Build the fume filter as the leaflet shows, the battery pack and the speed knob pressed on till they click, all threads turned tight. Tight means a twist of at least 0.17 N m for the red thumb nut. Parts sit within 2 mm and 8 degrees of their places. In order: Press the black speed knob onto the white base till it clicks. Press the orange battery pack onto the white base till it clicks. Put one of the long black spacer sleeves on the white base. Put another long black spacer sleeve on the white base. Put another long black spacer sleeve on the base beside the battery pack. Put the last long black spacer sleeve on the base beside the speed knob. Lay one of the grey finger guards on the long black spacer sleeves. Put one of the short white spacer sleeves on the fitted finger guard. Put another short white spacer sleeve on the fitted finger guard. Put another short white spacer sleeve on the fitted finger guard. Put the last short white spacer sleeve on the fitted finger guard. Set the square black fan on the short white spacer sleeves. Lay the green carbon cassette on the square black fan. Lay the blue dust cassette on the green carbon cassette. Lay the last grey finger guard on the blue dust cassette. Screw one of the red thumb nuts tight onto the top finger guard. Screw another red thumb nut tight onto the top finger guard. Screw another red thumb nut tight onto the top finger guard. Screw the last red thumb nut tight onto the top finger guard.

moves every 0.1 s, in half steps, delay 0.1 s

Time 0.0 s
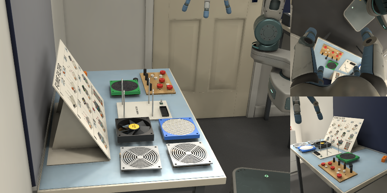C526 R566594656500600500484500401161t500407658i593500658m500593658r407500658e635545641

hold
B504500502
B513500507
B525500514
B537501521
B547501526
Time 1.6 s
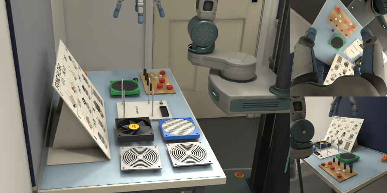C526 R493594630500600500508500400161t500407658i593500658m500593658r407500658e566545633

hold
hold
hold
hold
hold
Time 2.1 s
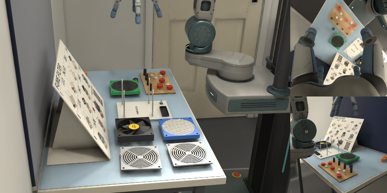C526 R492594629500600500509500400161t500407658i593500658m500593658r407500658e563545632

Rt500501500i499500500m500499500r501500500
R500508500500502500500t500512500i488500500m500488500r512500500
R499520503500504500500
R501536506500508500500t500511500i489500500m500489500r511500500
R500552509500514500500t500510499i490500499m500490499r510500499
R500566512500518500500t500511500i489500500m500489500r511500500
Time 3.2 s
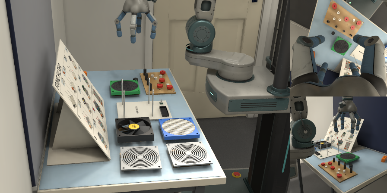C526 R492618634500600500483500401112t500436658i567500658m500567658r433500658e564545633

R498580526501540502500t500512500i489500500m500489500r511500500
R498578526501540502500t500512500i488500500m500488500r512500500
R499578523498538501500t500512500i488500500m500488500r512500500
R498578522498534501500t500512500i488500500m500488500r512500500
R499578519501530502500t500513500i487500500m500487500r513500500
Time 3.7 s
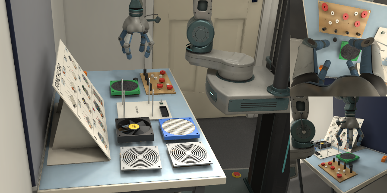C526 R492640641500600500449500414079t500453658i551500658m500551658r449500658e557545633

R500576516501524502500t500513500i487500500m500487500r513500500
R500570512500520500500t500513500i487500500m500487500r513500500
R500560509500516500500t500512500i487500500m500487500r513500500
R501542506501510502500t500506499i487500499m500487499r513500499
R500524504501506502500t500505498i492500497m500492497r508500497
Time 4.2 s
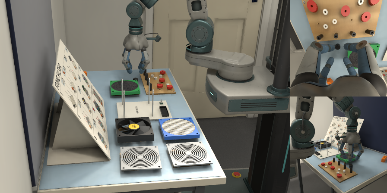C526 R491660645501600499431500427041t500473658i533500658m500533658r467500658e544547636

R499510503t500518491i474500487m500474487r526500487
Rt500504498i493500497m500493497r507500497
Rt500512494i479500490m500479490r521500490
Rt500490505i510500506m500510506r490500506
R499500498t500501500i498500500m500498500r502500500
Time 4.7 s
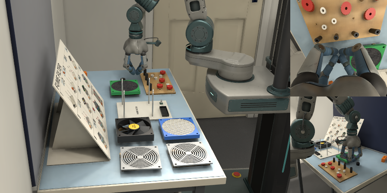C526 R491663645500600500429500429010t500485653i513500651m500513651r487500651e542547636

R488500500500496500500t500491505i512500506m500512506r488500506
R474500498502490499500i508500504m500508504r492500504
R453500498502482499500t500494503
R439500497500478500500
R446500498500482500500
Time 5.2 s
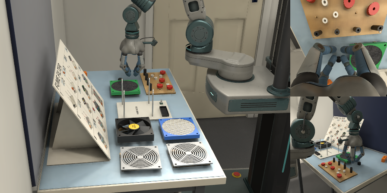C526 R486663645500600500435500424026t500478657i522500657m500522657r478500657e538548636

R462500498500488500500
R481498499501494502500
hold
hold
hold
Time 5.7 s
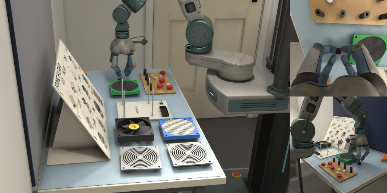C526 R477663645500600501443501418028t500477658i523500657m500523657r477500657e531551636

R495502498498500501500
R488504500
R487520501
R490534499
R495536498
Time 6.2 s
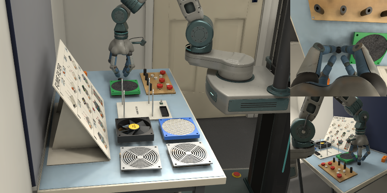C526 R475665645500600500443500418028t500477658i523500657m500523657r477500657e529552636

R498530501
R500518500
hold
hold
Rt500505500i495500500m500495500r505500500
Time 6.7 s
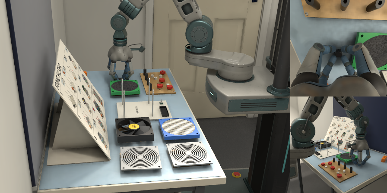C526 R474671644500600500443500418028t500477658i523500657m500523657r477500657e525554637

hold
Rt500505500m500495500
Rt500505500i495500500m500495500r505500500
Rt500508496i488500494m500488494r512500494
Rt500524485i465500476m500465476r535500476
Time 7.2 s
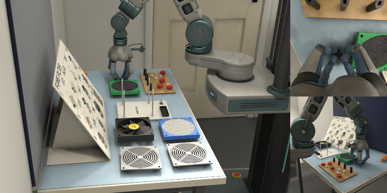C526 R475671644500600500443500418019t500482658i519500658m500519658r481500658e525554637

Rt500536472i450500453m500450453r550500453
Rt500538468i448500445m500448445r552500445
Rt500537469i449500446r551500446
Rt500536471i449500447
Rm500448445
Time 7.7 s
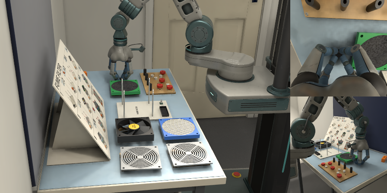C526 R475671644500600500443500418014t500485655i516500656m500517657r484500656e525554637

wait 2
R503484498
R506464494
R517436477
R530414460
R544406443
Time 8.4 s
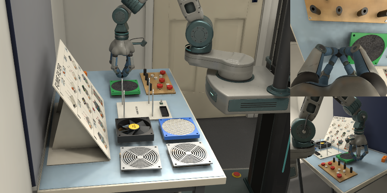C526 R477661641499600500443499418014t500485655i516500656m500517657r484500656e531551635

R553408431
R558412424
R561416420
R565430416
R571448410
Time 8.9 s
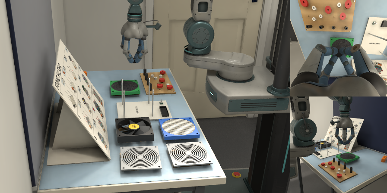C526 R492638622498600500443499418014t500485655i516500656m500517657r484500656e557545628

R575470404
R574492402
R573518405
R568538412t500535472i449501447m500448444r551501446
R547546437e494502506
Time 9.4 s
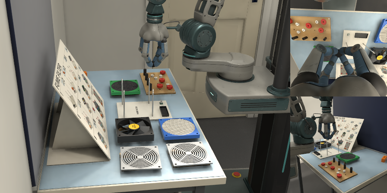C526 R511635598499600500442500418014t500485655i516500656m500517657r484500656e574549626

R526548465e462488526
R514548481e443480534
R514546483e444482522
R514556483e443484504
R509576488e435486481
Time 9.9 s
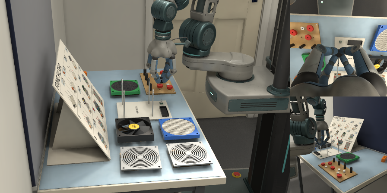C526 R517648589499600501443500418014t500485655i516500656m500517657r484500656e565547631

R504582495e439492468
R502564499e454500471
R500536500
R501514502
hold
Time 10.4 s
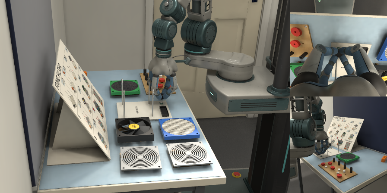C526 R518663588500600500442500418014t500485655i516500656m500517657r484500656e552545625

R500500500
hold
Rt500535473i449501446m500448443r551501446
R500502500
R500506500i449501447r551501446
R500510500i449501447r551501446
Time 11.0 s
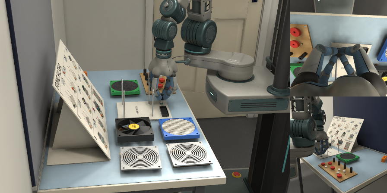C526 R519664588499600500443500418014t500484656i516500656m500517657r484500656e552545624

R500512500i449501447r551501446
R500512500i449501447r551501446e487506498
R500510500i449501447r551501446
Ri449501447r551501446
Rt500534474i449501447r551501446
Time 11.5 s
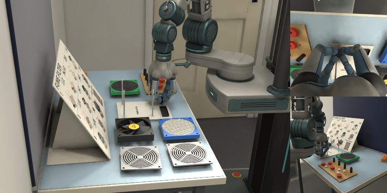C526 R518666588499600500443500418014t500485656i516500656m500517657r484500656e549546623

Ri449501447r551501446
Ri449501447r551501446
Ri449501447r551501446
R500502500i449501447r551501446
R500504500i449501447r551501446
R500508500i449501446m500448442r551501445
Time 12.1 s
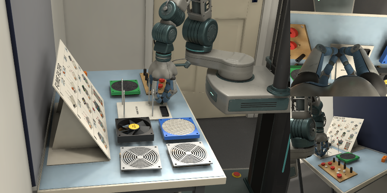C526 R518667588499600500443500418014t500484656i516500656m500517657r484500656e549546623

R500514500i449501447r551501446
R500520500i449502447m500448443r551501446e489510492
R501524502t500537470m500449446r551500447e488512491
R501528502e486514487
R501532502
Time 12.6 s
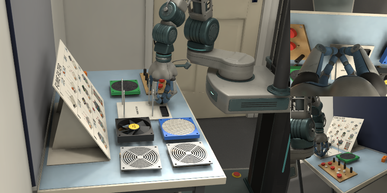C526 R518667588499600499442499418014t500484655i516500656m500517656r484500656e549547623

R501532502501498497500
hold
R501532502
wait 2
R501528502
R501522502
